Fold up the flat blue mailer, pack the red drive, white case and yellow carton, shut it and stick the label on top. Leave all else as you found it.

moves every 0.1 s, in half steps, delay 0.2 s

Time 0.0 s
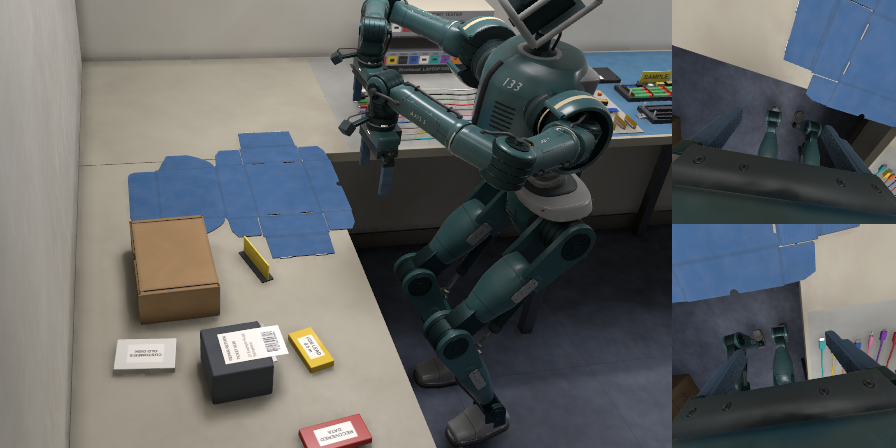C535 R536732714500600500470500595110e547688787 L537724623499600500469499595110e593680574

hold
B505500496
B518500486
B535499474
B546498465
B547498464
B538499471
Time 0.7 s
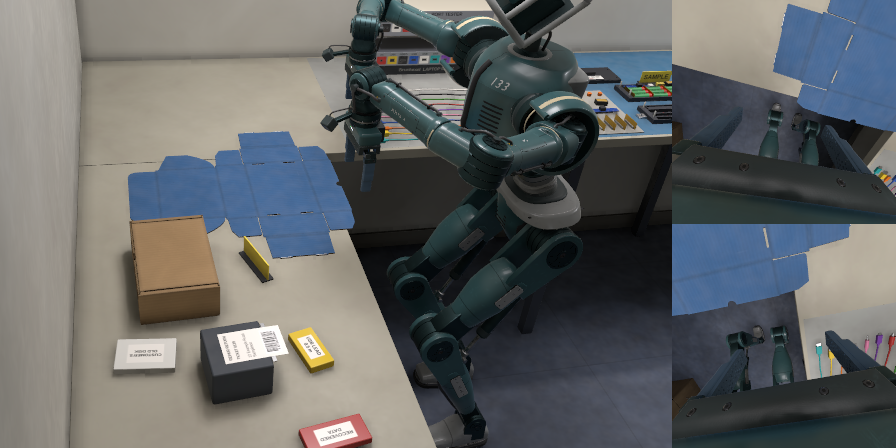C535 R529731717500600500475500597110e544688789 L525723626499600500474499597110e582680573

B524500482
hold
hold
hold
hold
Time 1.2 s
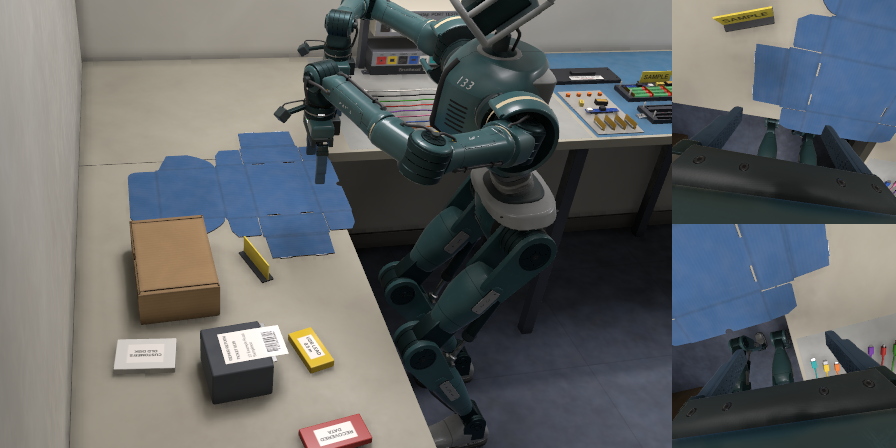C535 R517732721501600500482500598110e536688792 L506724631500600500482499598110e555680574

hold
hold
hold
R504510488500500500460 L486512520504500501460
R509520472500498500460 L470524540510498502460
R513530460500498500460 L456536560515498503460
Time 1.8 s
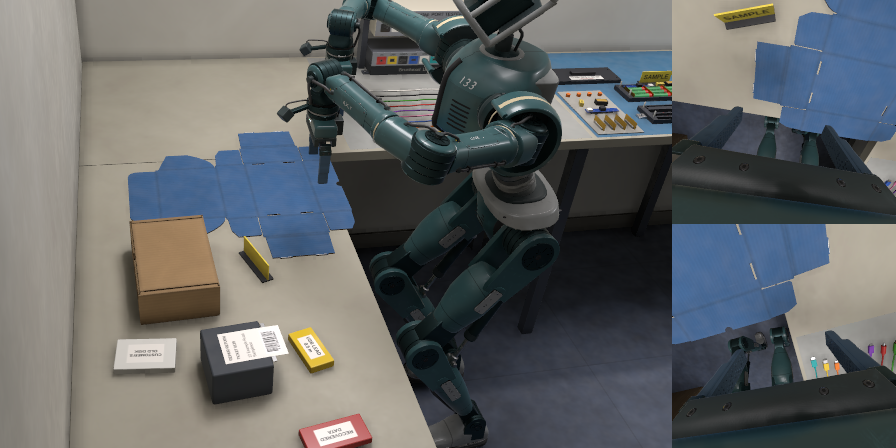C535 R517732721500600500482500598110e537688792 L507724631499600500482499598110e556680574

R516536453500498500460 L447542568517498504460
R517540451500498500460 L444546573518498505460
R515544454500498500460 L445546576518498505460
R513548458497498500460 L445548576519498504460e470530550
R512552465497498500460e480522469 L446550574519498504460
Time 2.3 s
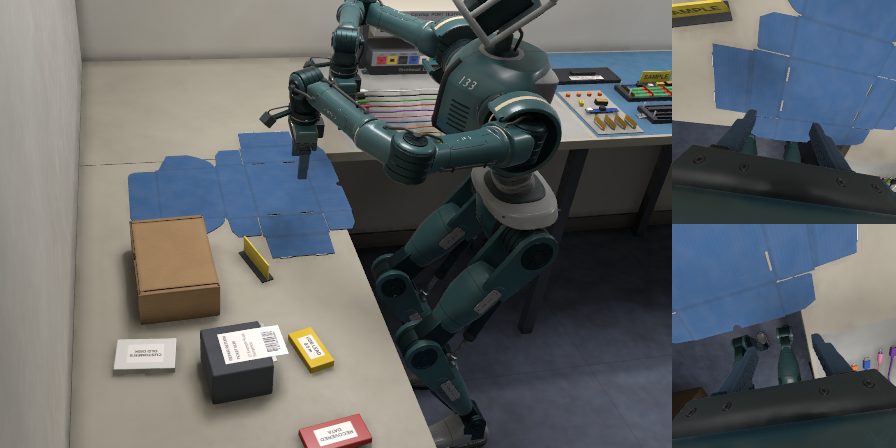C535 R521740711500600501481499598070e530690784 L495733646497599514480486597069e548687584

R511556471500498500460 L450560568520498507460
R508558474500496500460 L458572561520498507460
R505564482500496500466 L468588546519498504466
R502562490 L476588534518500505500
R502564494 L488574521514500505500
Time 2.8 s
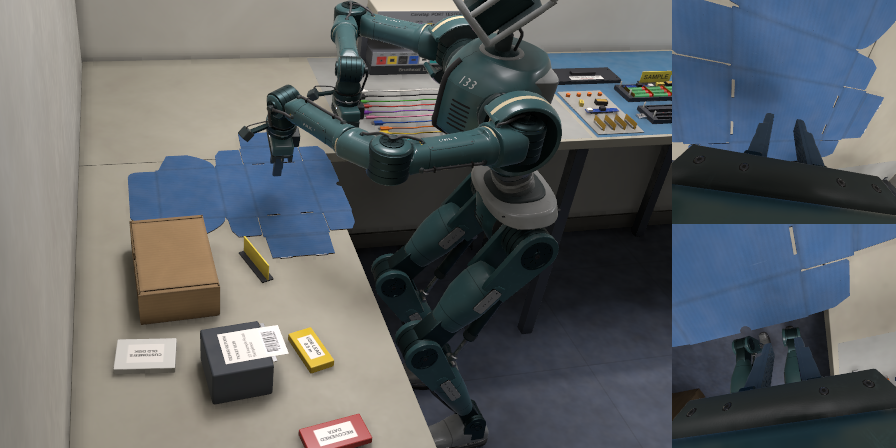C535 R524754701500600501478500598025e524697776 L482749665493595531479469593024e541697597

R501562496 L496554509510498502500
R500546500 L499536502
R502526501 L500532500502500501500
R500510500 L500532500
L500542500
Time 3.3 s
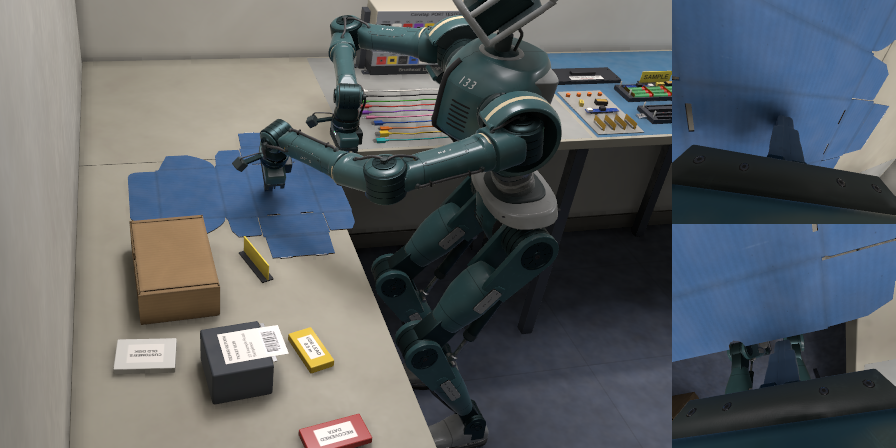C535 R524770700500600501478499597000e524705774 L479766670491591541479458588000e541709599

L500542500
hold
hold
hold
hold
R493502500 L500542500
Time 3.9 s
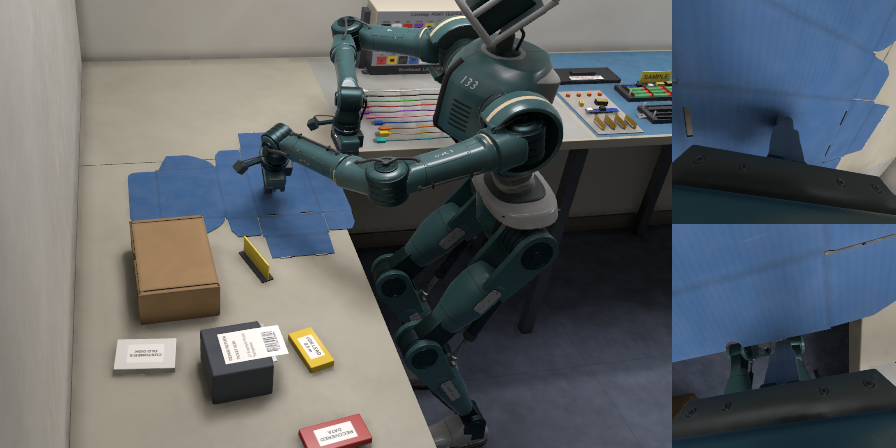C535 R525771700500600500478499597000e524706774 L479767670489590542480456588000e542711599

R492504501
R494502501498500499500
hold
hold
R485502497 L500546500
R477502494 L500548500
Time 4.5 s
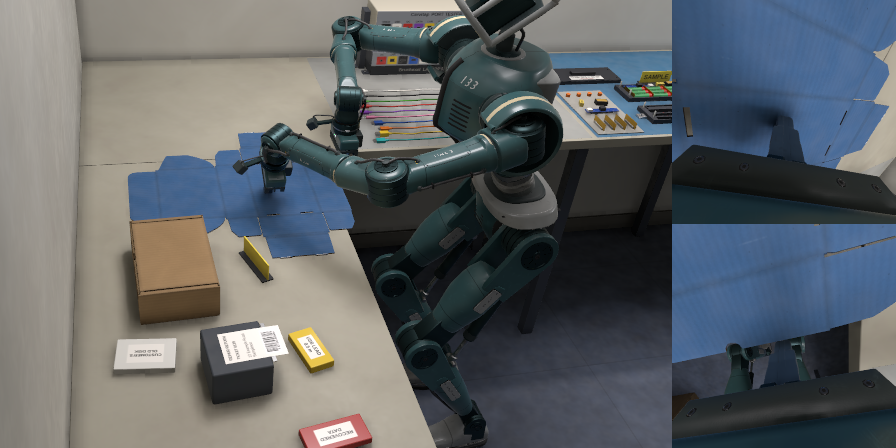C535 R524771700500600500477500597000e524706774 L479767670489590543480456588000e542711599

R482496495501498498500
R487488498
R482470497e496474499
R476454496e496470499
R466444493e495468497
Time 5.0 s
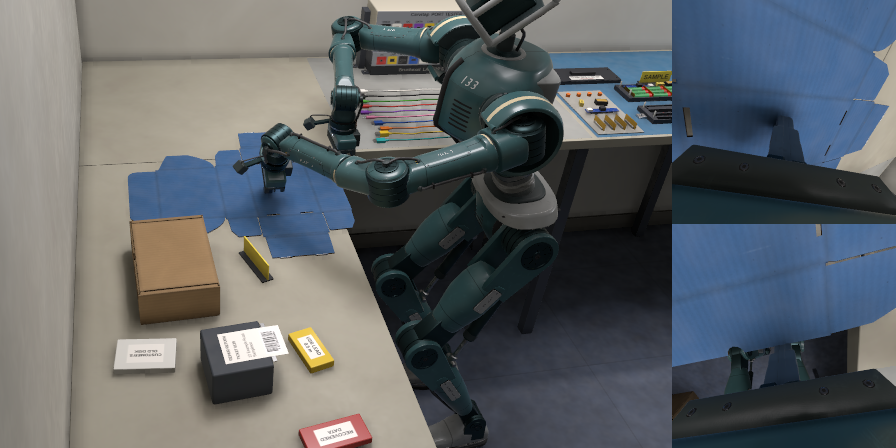C535 R523770700501600501477500597000e524705773 L479767670489590543480456588000e542711599

R454444490
R435452484
R419466480
R416484480
R424500483
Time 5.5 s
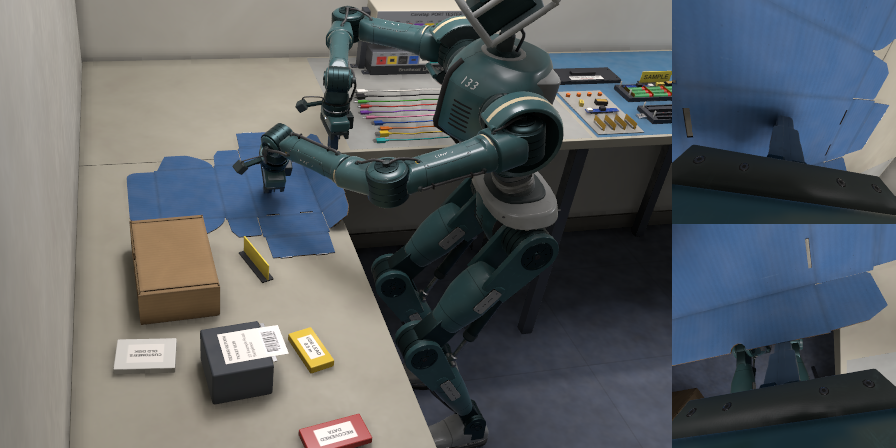C535 R516757698501600501477500597000e522698772 L478767670488590543480456587000e542711599

R430514485
R439524486
R449528489
R461528492
R476522496
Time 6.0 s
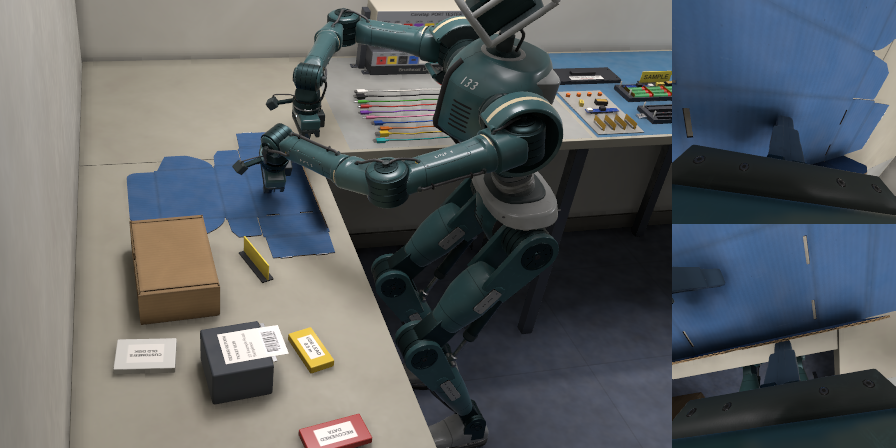C535 R498756694501600500477500597000e519698765 L478767670489590543480456587000e542711599

R491512499
R514494505
R537478514
R555482536
R560494564
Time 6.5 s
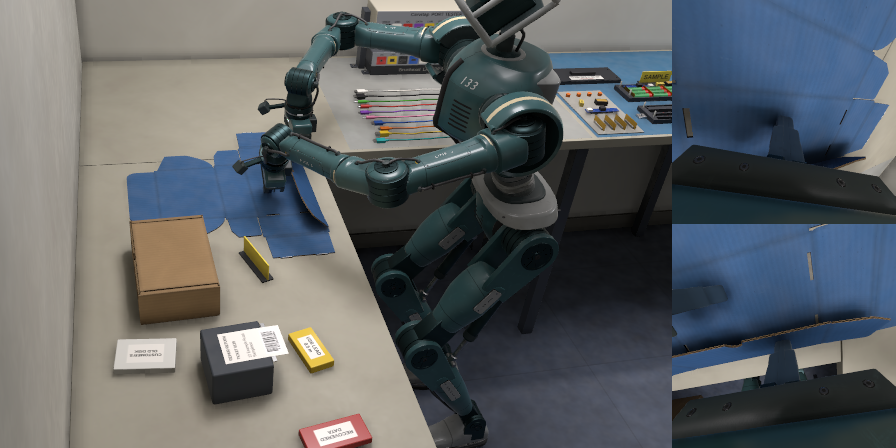C535 R496758693500600500477500597000e519699763 L478767670489590543480456587000e542711599

R547512594
R525526610
R501544603e559504583
R483552581
R478544548
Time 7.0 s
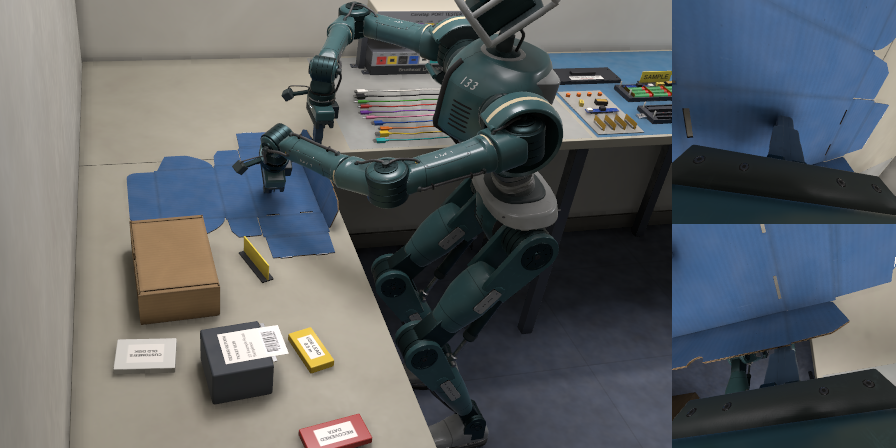C535 R508758712500600500477500597000e529699783 L478767670489590543480456587000e542711599

R482530522
R488516506
hold
R496504499
hold
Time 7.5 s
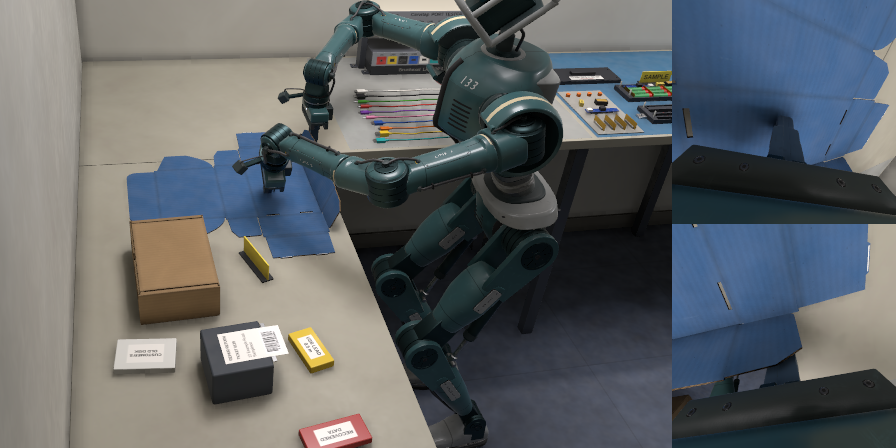C535 R505767724500600500477500597000e535700791 L478767670489590543480456587000e542711599

hold
hold
R496504499
R496506499
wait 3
R468504497 L503550500
R441506493 L503552500
R432508489
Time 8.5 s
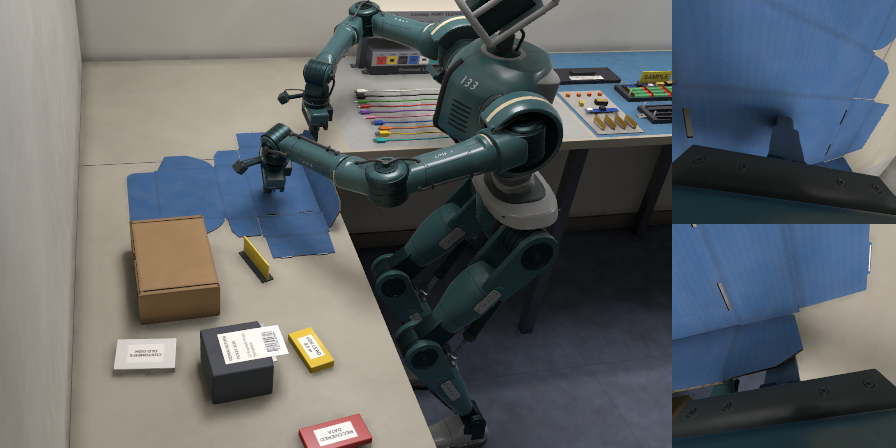C535 R505767724500600500477500597000e535700791 L478767670489590543480456587000e542711599

R434506486
R439502472
R443496455
R458492439
R476490427
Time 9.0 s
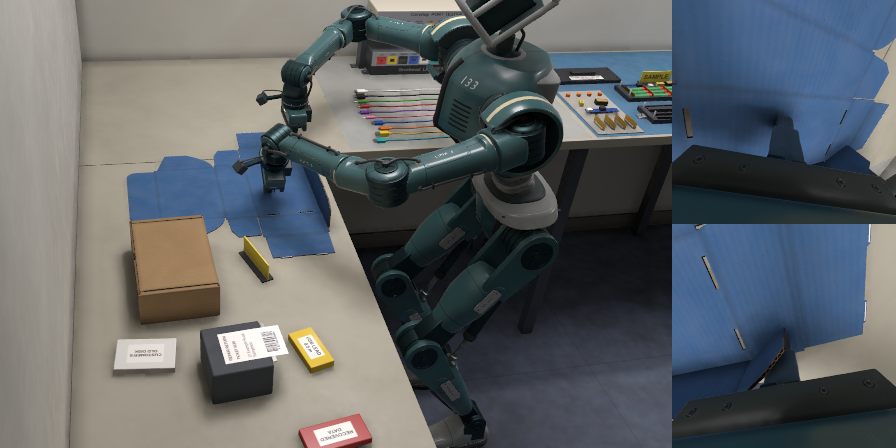C535 R490767720501600500477500597000e529701782 L478767670489590543480456587000e542711599

R496496426
R514506434
R530514450
R540518460
R537518475
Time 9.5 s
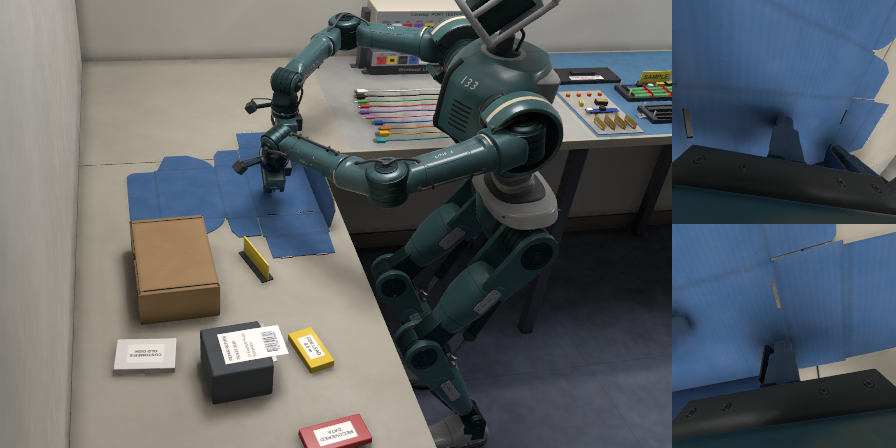C535 R487765702500600500477500597000e521702768 L478767670489590543480456587000e542711599

R529516486
R515510496
R498506499
R463500504
R429494507
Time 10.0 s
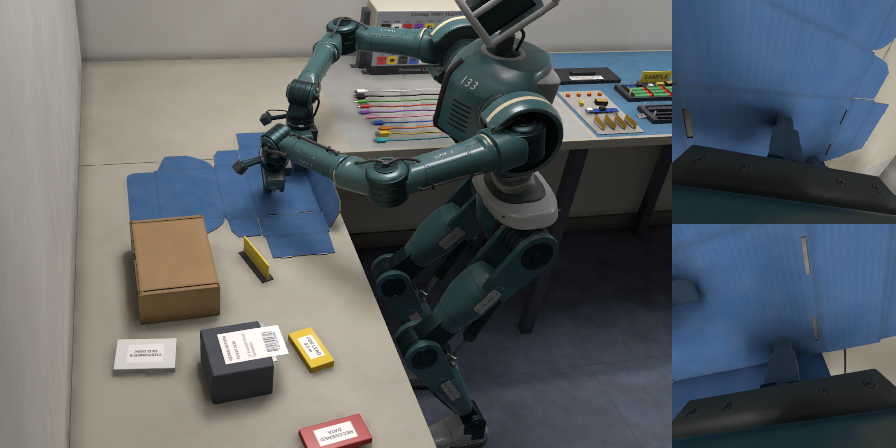C535 R496768696500600500477500597000e520704766 L478767670489590543480456587000e542711599

R408490513
R402492522
R404492540
R412494553
R416494564
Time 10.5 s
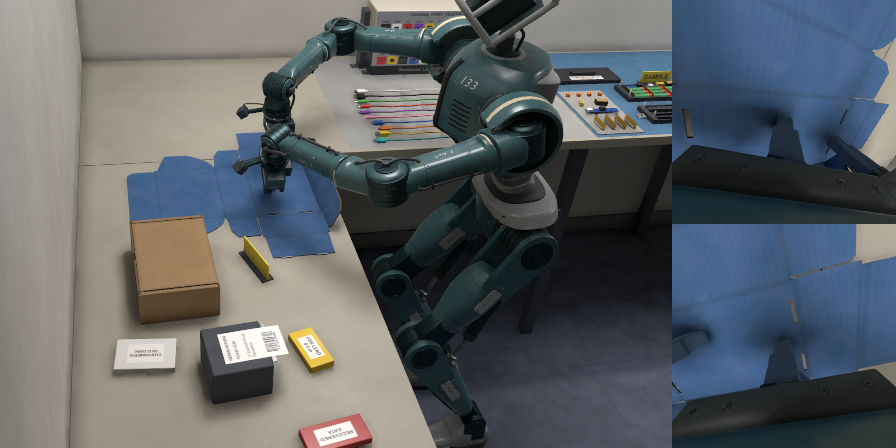C535 R479766699501600500477500597000e518702761 L478767670489590543480456587000e542711599

R420498566499498502500
R417506566
R422518560
R445530537
R465538515
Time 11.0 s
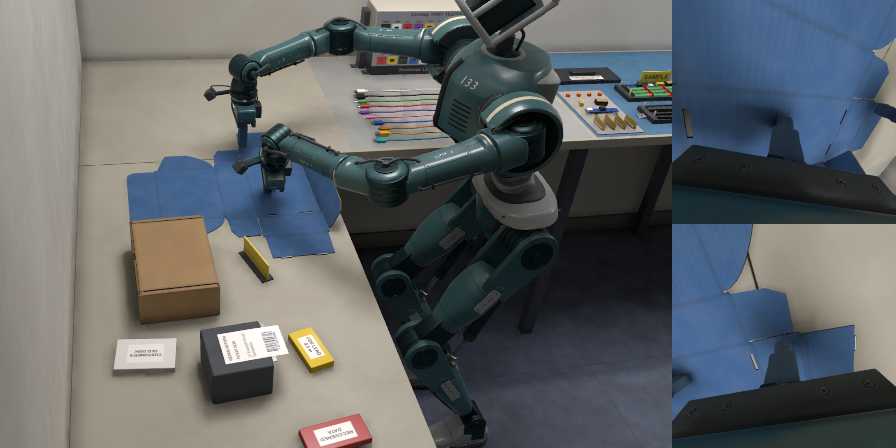C535 R457764715500600499476501597000e517702759 L478767670489590543480456587000e542711599

R483536500
R493530500
hold
hold
R496514488
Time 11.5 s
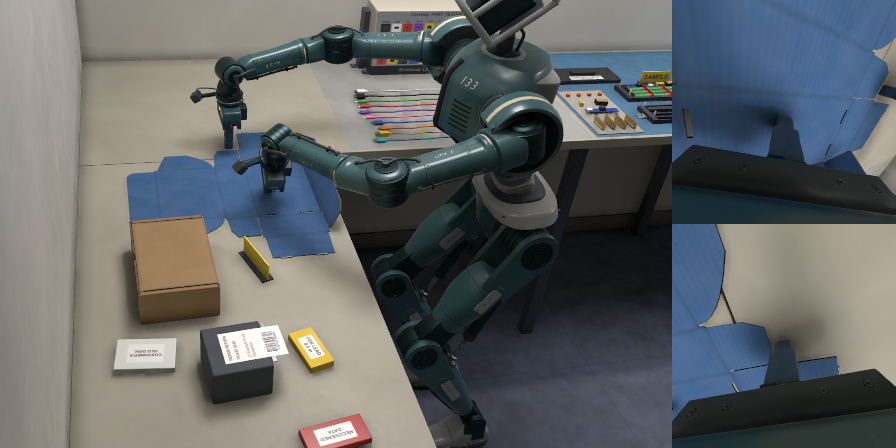C535 R450769720500600499476500597000e516704752 L478767670489590543480456587000e542711599

R499510477
R500506476
R499500487
R499486492
R498472489
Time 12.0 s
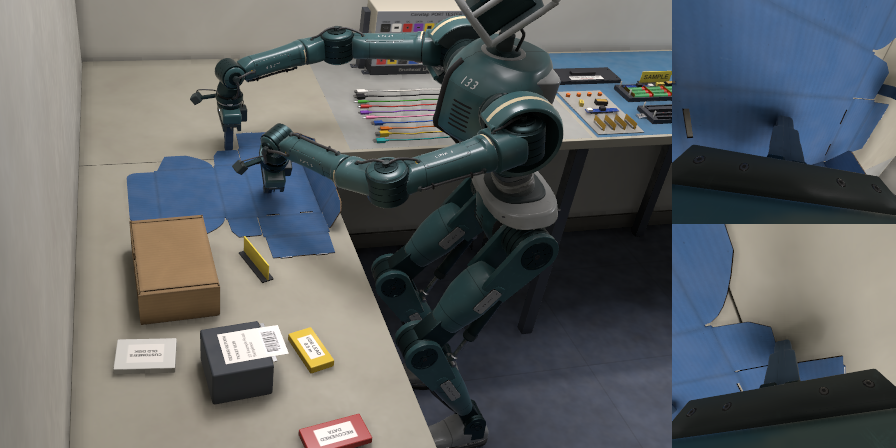C535 R450769718500600500476500597000e516704751 L478767670489590543480456587000e542711599

R500464483
R500468483
R496496499498500499500
R491532520
R491546520
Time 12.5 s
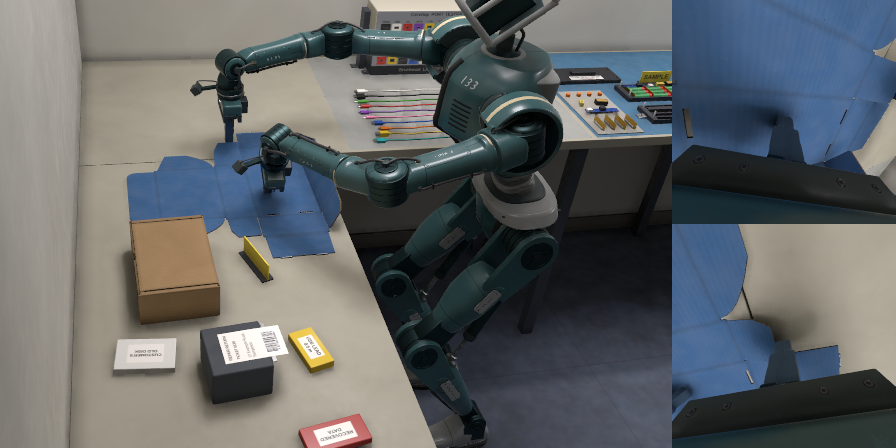C535 R450761716500600500476500597000e516701751 L478767670489590543480456587000e542711599

R494542508
R497526493
R498514489
R498490486
R499468487
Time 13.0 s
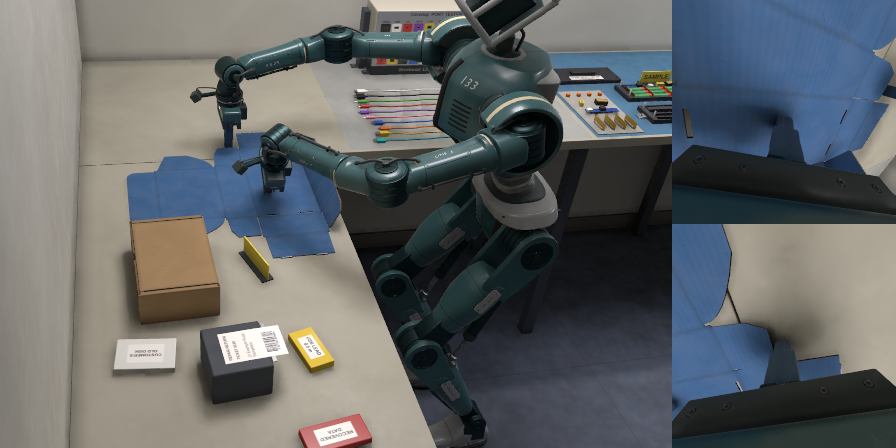C535 R450768719500600500476500597000e516704752 L478767670489590543480456587000e542711599

R502454477
R505454465
R508460447
R511472435
R513488429
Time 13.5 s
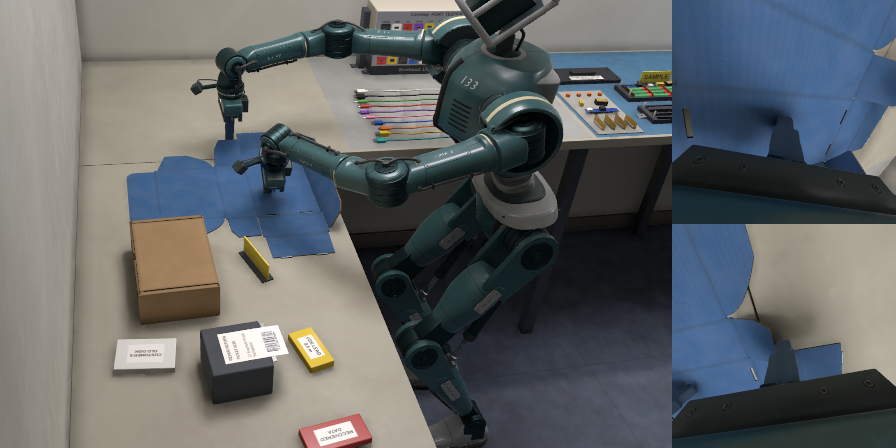C535 R451759714499600500476500597000e516700751 L478767670489590543480456587000e542711599

R511502435
R510516441
R509528445
R506538453
R505544462
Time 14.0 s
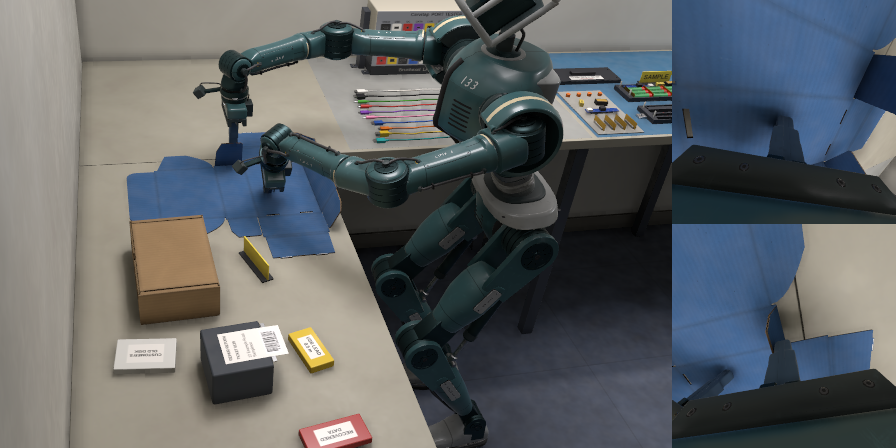C535 R455755697499600500476500597000e514698742 L478767670489590543480456587000e542711599

R501546474
R499542484
R497530493
R501516498
R527502507
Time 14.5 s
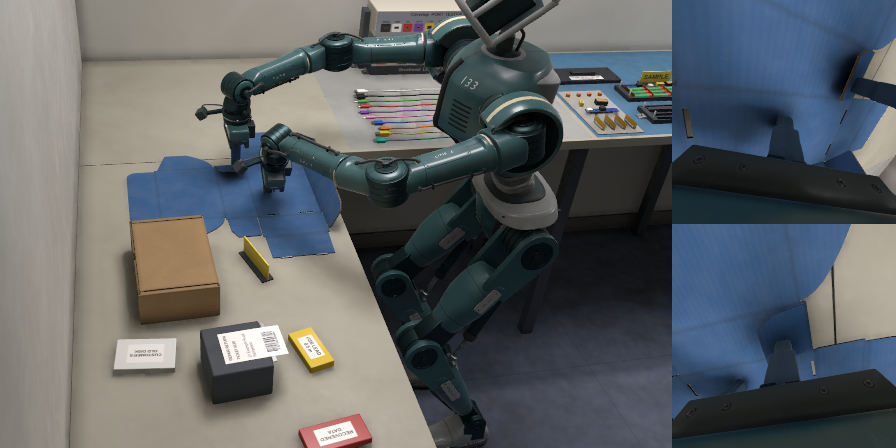C535 R457765688500600500476500597000e515703735 L478767670489590543480456587000e542711599

R557494516498500499500e502486582 L503550500
R563486517485500494500 L503526500
R555482509468500490500 L505494496
R544490489466500489500 L517468475489500495500e499464480
R537500468470500491500 L530444450483500496500e509450460
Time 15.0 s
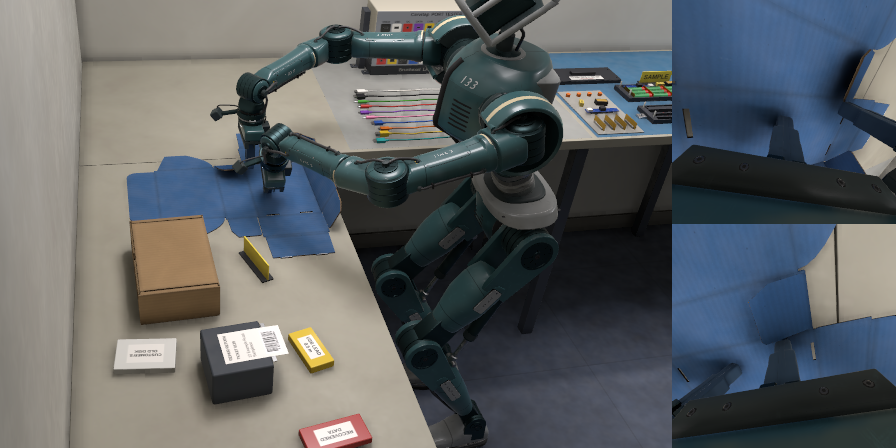C535 R467764690500600496476504597000e515702749 L478767670489590543480456588000e542711599

R532512454471500492500 L543436435479498495500e517446448
R528514453471500492500 L550442435479498495500e517450451
R525516461476500493500 L561450438477500494500
R521512470481500496500 L571454440479500492500
R510516482488500499500e507510505 L576458443479500492500
